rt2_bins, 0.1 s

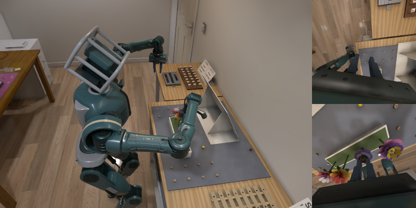R 451 -29 154, -20 5 -98, -26 -97 0, 13. L 371 396 277, 0 0 -100, 94 -34 0, 30. Base. Camera 171 -807 1000, 12 76 -64, 99 -15 2

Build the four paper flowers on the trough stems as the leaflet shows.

0 128 128 131 128 128 128 255 128 128 128 128 128 128 186 128 128 128
